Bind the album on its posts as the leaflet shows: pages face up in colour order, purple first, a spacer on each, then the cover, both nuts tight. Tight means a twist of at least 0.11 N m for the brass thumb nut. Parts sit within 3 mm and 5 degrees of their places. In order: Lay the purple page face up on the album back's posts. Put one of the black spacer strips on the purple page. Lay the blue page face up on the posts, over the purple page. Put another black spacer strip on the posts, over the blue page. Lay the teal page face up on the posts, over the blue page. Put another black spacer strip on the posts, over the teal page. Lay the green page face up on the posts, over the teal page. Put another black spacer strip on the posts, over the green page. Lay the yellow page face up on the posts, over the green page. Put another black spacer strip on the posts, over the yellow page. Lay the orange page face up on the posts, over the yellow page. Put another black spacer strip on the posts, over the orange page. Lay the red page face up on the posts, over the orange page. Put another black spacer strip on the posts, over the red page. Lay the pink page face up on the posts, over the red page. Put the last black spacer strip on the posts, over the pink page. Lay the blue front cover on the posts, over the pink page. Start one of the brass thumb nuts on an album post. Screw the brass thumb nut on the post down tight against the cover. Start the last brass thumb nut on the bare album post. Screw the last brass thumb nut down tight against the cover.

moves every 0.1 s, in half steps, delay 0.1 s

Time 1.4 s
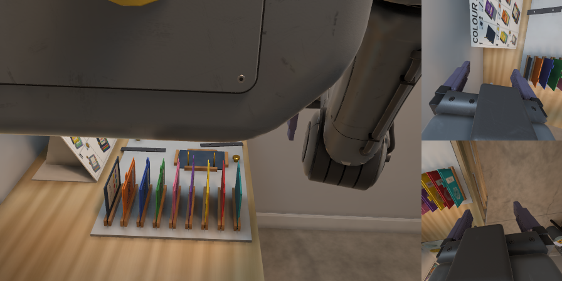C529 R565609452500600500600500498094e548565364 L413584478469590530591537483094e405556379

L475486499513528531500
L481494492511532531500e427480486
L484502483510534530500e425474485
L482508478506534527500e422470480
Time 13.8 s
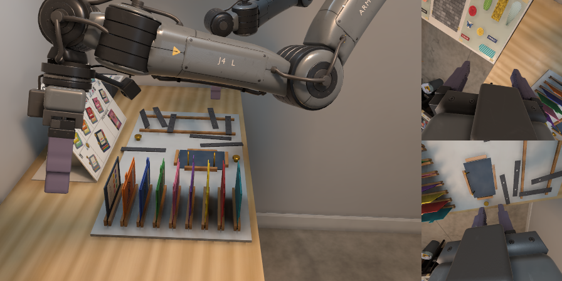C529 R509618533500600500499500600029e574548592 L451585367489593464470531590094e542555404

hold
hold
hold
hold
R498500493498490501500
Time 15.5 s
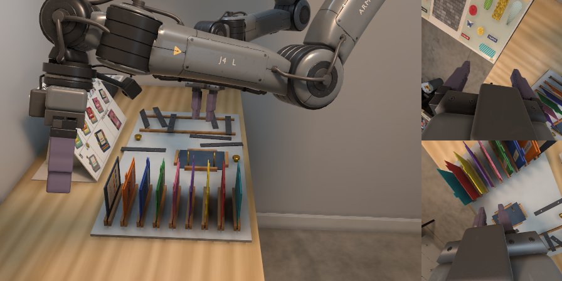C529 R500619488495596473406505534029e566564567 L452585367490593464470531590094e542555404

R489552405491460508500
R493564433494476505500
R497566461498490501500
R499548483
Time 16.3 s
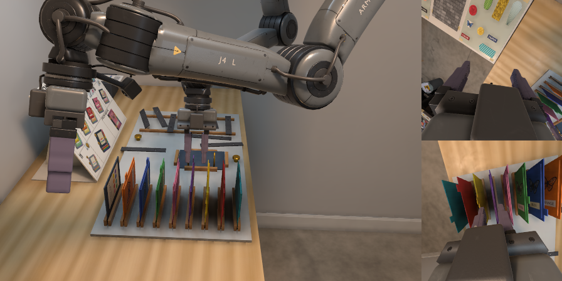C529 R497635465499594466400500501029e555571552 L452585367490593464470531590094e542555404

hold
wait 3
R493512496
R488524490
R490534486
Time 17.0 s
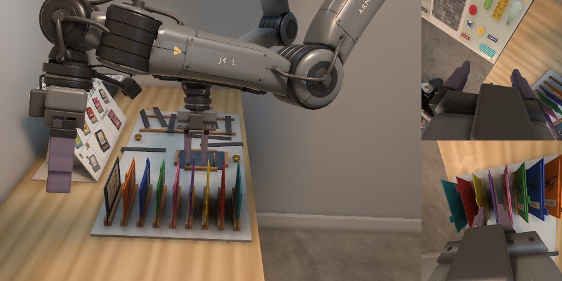C529 R497637464499594466400500501029e554571551 L452585367490593464470531590094e542555404

R495542490
R497536495
R499524498
R500512500
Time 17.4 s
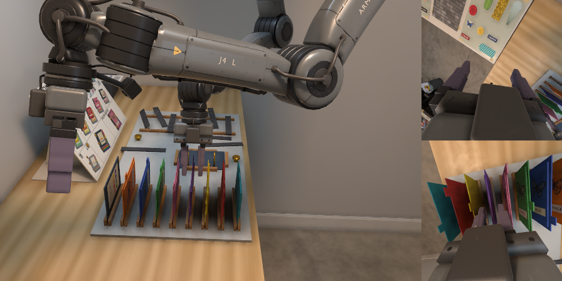C529 R495644463499594466400500501029e551572550 L452585367490593464470531590094e542555404

hold
hold
R500500500500500500471
hold
hold
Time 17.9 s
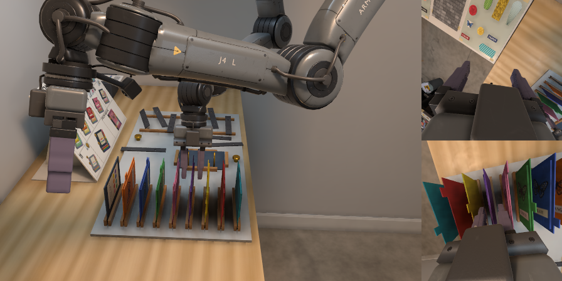C529 R495646463499594466400500501029e551572550 L452585367490593464470531590094e542555404

hold
hold
hold
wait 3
Re474506517
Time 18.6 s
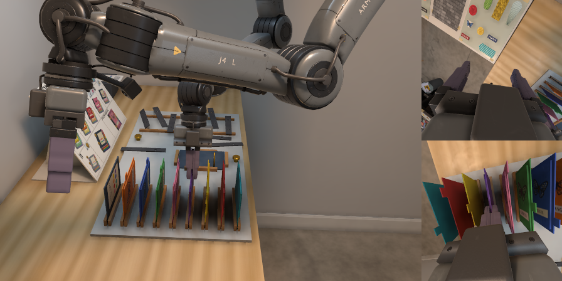C529 R495646463499594466400500501004e550572550 L452585367490593464470531590094e542555404

Re448508534
Re441508534
R501500498e436506531
Re432502529
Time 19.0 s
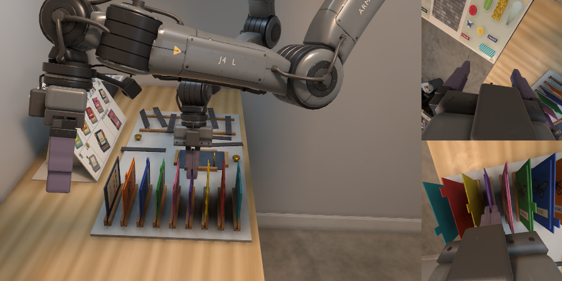C529 R495646462499594466400500502004e538574557 L452585367490593464470531590094e542556404

Re429498526
Re428496522
Re427492519
Re424488516
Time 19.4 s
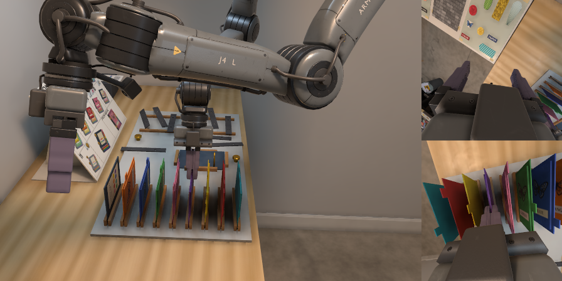C529 R495646462499594466400500502004e522573563 L452585367490593464470531590094e542555404

Re421486511
Re420482507
R500498500e424478504
R500484506e450482508
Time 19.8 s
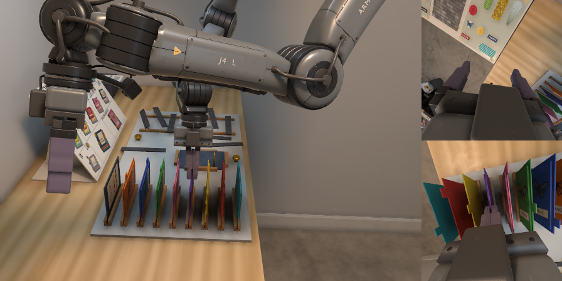C529 R495646462499594466400499502004e505569565 L452585367490593464470531590094e542555404

R500466515e483490516
R501442532e502492534
R501420552e506490548
R499418577
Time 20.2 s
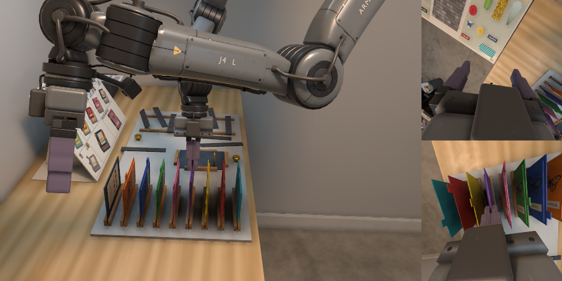C529 R496636468499594466400500502004e503566572 L452585367490593464470531590094e542555404

R500428596501500498500
R501450611497504495500
R503470620494508492500
R509486622484518485500
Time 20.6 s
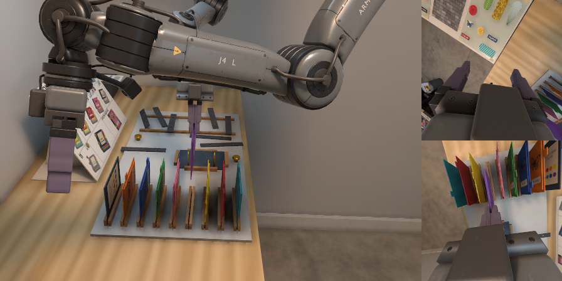C529 R496622489500593464400502504004e505556594 L452585367489593464470531590094e542556404

R510494616474528475500
R511496606468536469500
R509496593464542466500
R509500578461546465500
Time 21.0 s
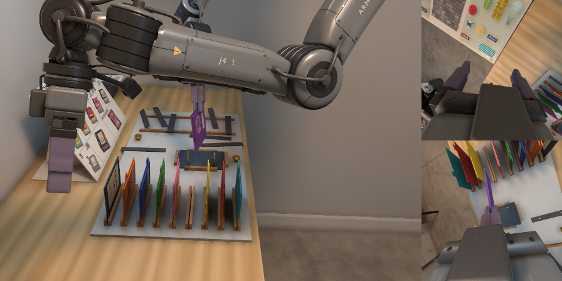C529 R499621514508584446406524524004e510529621 L452585368489593465470531590094e542556404

R509504566461546465500
R510510555461546465500
R509514547461544463500
R510518535461544463500
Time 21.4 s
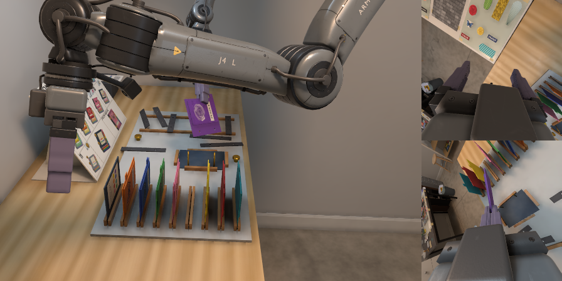C529 R500622526506565424425553540004e514519626 L452585367489593465470531590094e542556404

R508520523463546464500
R507526511461546463500
R506532502461544463500
R502542499463544464500
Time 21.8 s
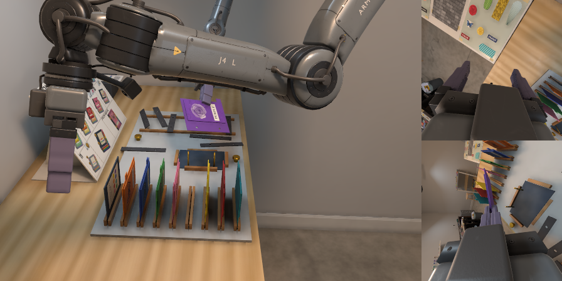C529 R502627532489537408463585538004e534532622 L452585368490593465470531590094e542556404

R502554499465544464500
R502560499470536470500
R502560499477526478500
R498544499487516488500
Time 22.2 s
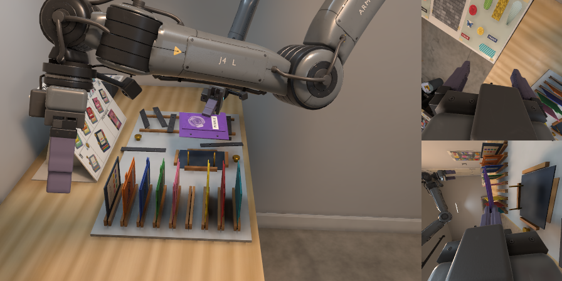C529 R503639532469518407495598521004e546548608 L452585367490593464470531590094e542556404

R500526500495506494500
hold
hold
R500500500
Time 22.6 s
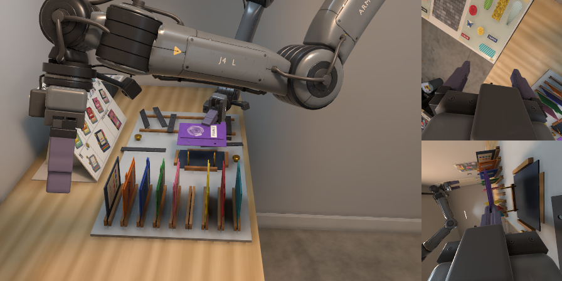C529 R503644532465516408500599517004e546551605 L452585367490593464470531590094e542556404

hold
hold
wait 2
R500510500498502499500
R500520500
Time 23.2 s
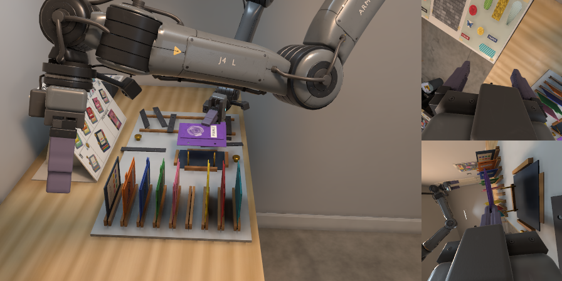C529 R503645532464516408500599517004e546552604 L452585368490593464470531590094e542556404

R501528498
R498534501
R500532500502500501500
R500528500504500499500
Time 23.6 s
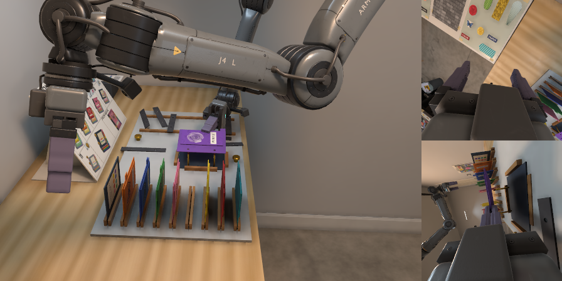C529 R503651532464516408500599517004e543555600 L452585367490593464470531590094e542556404

R500530500509500499500
R499534498513500500500
R501530498511500499500
R501522498508500500500
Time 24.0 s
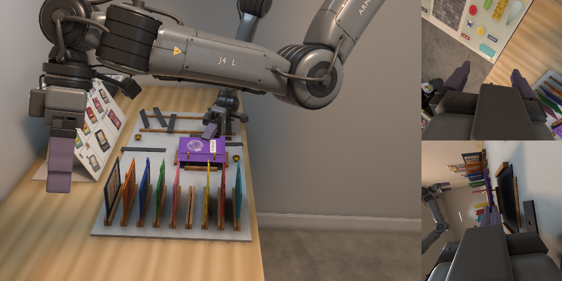C529 R503658532464522409501597523004e542558597 L452585367490593464470531590094e542556404

R500512500
hold
R500500500
hold
R500500500500500500525
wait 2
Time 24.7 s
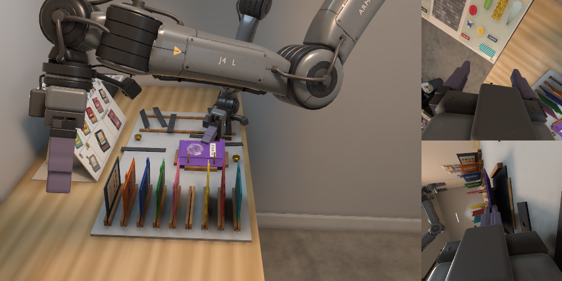C529 R503660532464524410500597526004e541559596 L452585367490593464470531590094e542556404

hold
hold
hold
hold
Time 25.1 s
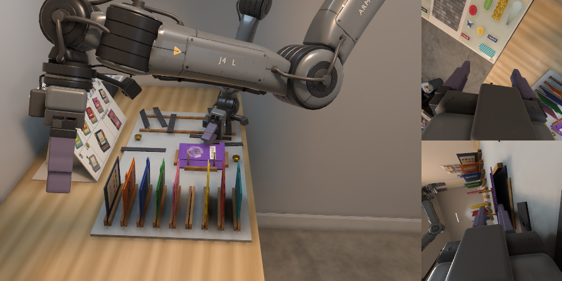C529 R503660532464524410500597526029e541559596 L452585367490593464470531590094e542556404

R500498508
R501494517
R504482528509498499500
R508470534518494497500
R516466530535490494500
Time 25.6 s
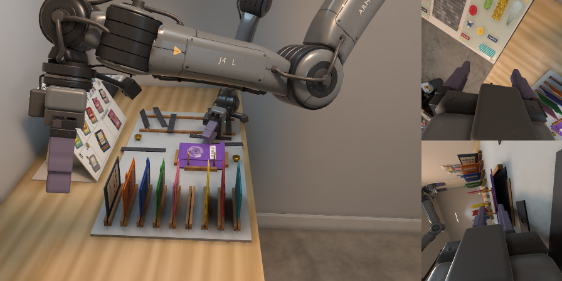C529 R503657536465529411501595530029e544553603 L452585367490593464470531590094e542556404

R521468521553486491500e513408586
R526478516566482489500
R526492516572480489500
R529504515577480488500
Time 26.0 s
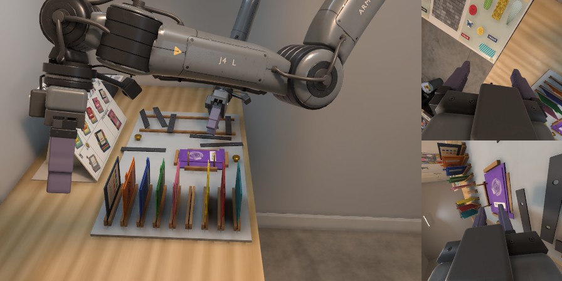C529 R508652541476560424502579562029e545538616 L452585368490593465470531590094e542555404

R530510520577480486500
R528514523577480486500
R525522527575480487500
R523526522562482490500
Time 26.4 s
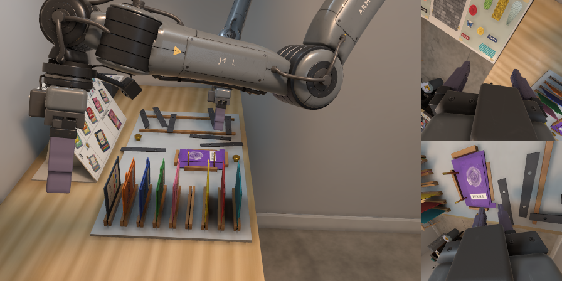C529 R514653545493594467495532594029e540535619 L452585367490593464470531590094e542556404

R515524513540488493500
R508518507520496496500
R503510503509498499500
hold
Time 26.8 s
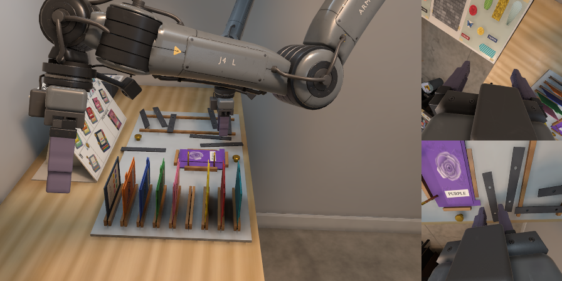C529 R517658548500600499487501599029e540544613 L452585367490593464470531590094e542555404

hold
hold
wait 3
R500516500
R500532500
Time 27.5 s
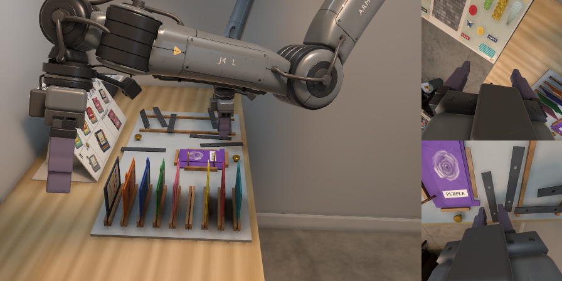C529 R517658548500600500487500599029e540544613 L452585367490593464470531590094e542556404

R500542500
R498544499
R498534499
R500518500
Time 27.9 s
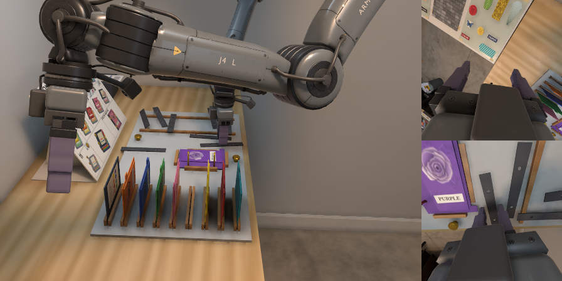C529 R517668548500600500487500599029e540549608 L452585367490593464470531590094e542556404

R501508502
R500502500
Re493500502
hold
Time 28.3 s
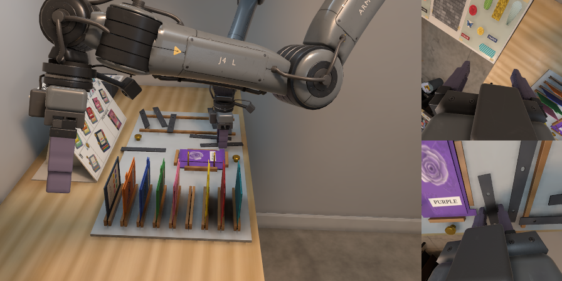C529 R517669548500600500487500599029e539550608 L452585367490593464470531590094e542556404

hold
R500500500500500500471
hold
hold
hold
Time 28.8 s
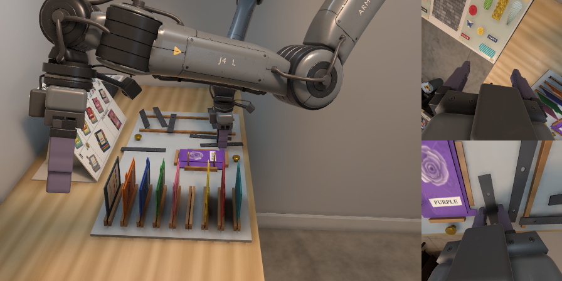C529 R517669548500600500487500599029e539550608 L452585367490593464470531590094e542556404

hold
hold
R500498500
R501482498
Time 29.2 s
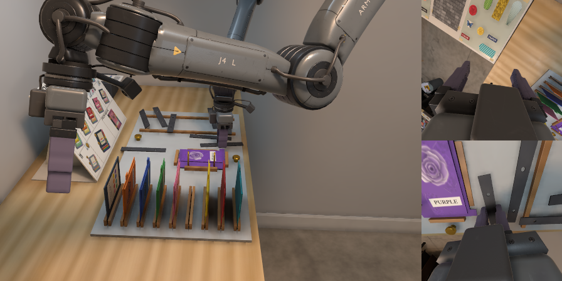C529 R517669548500600500487500599021e539550608 L452585367490593464470531590094e542556404

R497462495
R491440481500502500500
R483426461500506500500
R471436432500508500500
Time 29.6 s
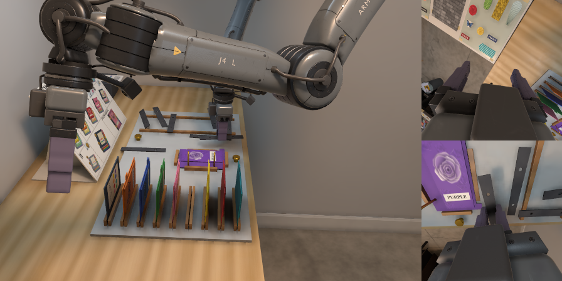C529 R516659545500600500488500599021e539547610 L452585368490593464470531590094e542556404

R461458409500510500500
R456480392500514500500e513570416
R456496392501514498500e502570404
R460510406500510500500e489558413
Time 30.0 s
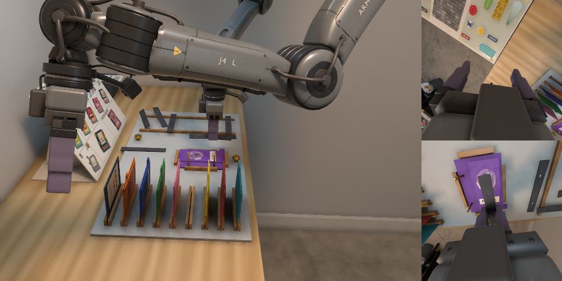C529 R506651522500600500498500600021e543560595 L452585367490593464470531590094e542555404

R468516425500508500500e481540433
R483516459e482522463
R493512483
hold
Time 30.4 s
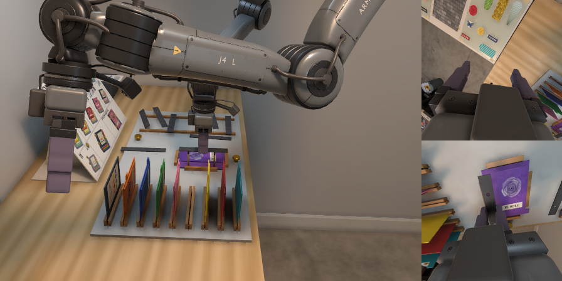C529 R502654512500600500502500600021e540565585 L452585367489593464470531590094e542555404

hold
R498500499
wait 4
R499500502
R498500501
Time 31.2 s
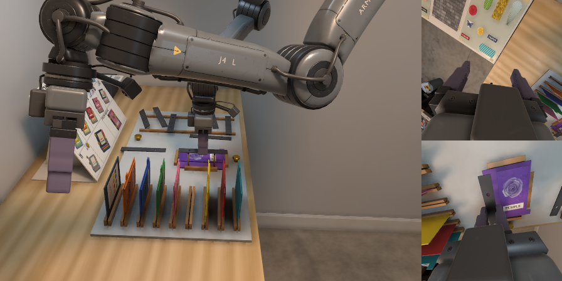C529 R502655512500600500501500600021e539566585 L452585367490593464470531590094e542555404

R495502503
R496506501
R498508501
R500506500
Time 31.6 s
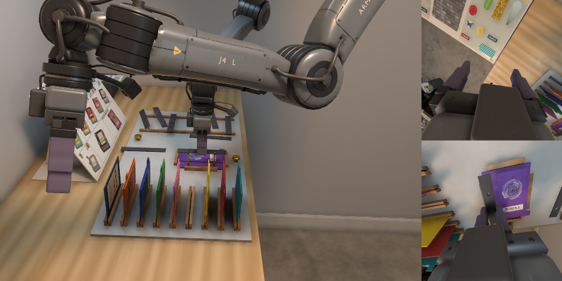C529 R501656512500600500501500600021e538566585 L452585367490593464470531590094e542555404

R500506500
hold
R500500500
hold
R500502500
R500510500
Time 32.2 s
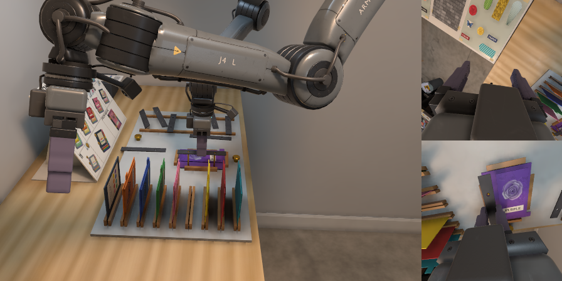C529 R501657512500600500501500600021e538566584 L452585367490593464470531590094e542555404

R500520500
R500532500
R500544500
R501540498
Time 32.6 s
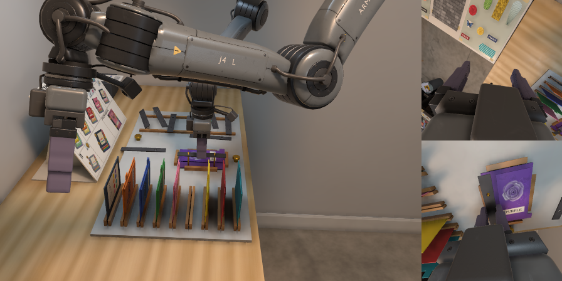C529 R501660512500600500502500600021e537566584 L452585368489593464470531590094e542555404

R500520500
R499508502
R500502500
hold
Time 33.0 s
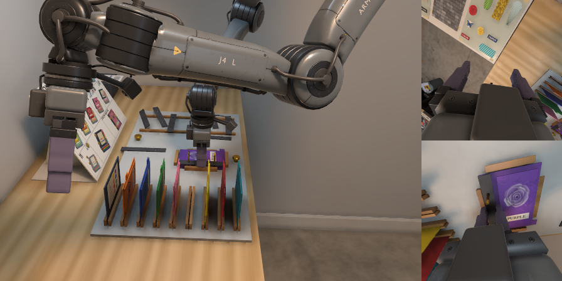C529 R501666512500600500501500600021e534567583 L452585367490593464470531590094e542555404

hold
hold
R500500500500500500510
R500500500500500500508
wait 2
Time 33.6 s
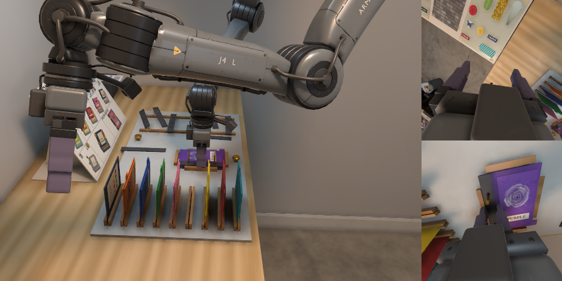C529 R501666512500600500501500600030e534567583 L452585367490593464470531590094e542555404

R500496500
R500482500
R500460500499496502500
R495430494497486503500
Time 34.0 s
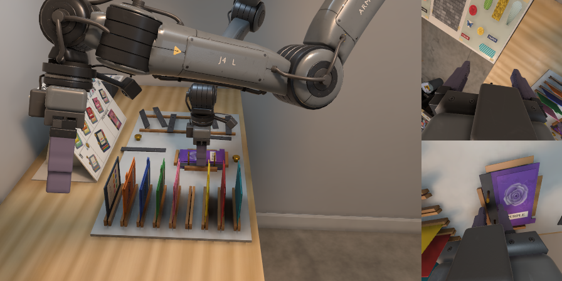C529 R501663512500600500501500600029e535567583 L452585367490593464470531590094e542555404

R487406488497476503500
R476402476494462506500
R466412462491448510500e511510478
R456432451490440512500e493518462
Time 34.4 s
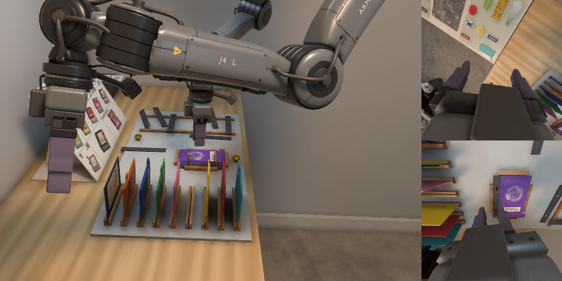C529 R496641507495600494472505596029e540566584 L452585367490593464470531590094e542556404

R451452441490436512500e475522451
R450470439490434512500e453520456
R450484437488434511500e431514466
R451494435488436511500
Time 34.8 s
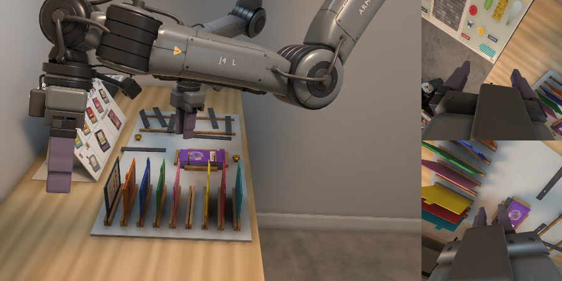C529 R487634495492598484434507575029e534569577 L452585367490593464470531590094e542556404

R450498430488436511500
R449500428488434511500
R449500426488436511500
R454502425491444510500
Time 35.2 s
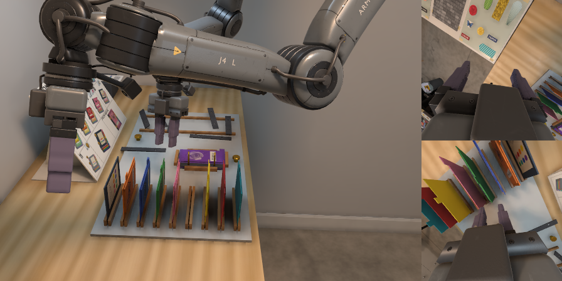C529 R475634480495596472406505533029e515570571 L452585367490593464470531590094e542556404

R462506428491452508500
R473508444494468505500
R485508466497484503500
R495504484498494501500
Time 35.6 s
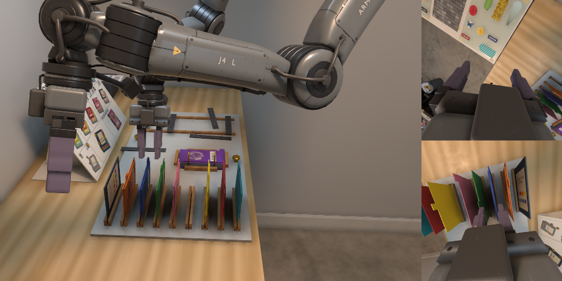C529 R468635466500594466400500502029e500568559 L452585367489593464470531590094e542556404

hold
hold
hold
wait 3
R495512496
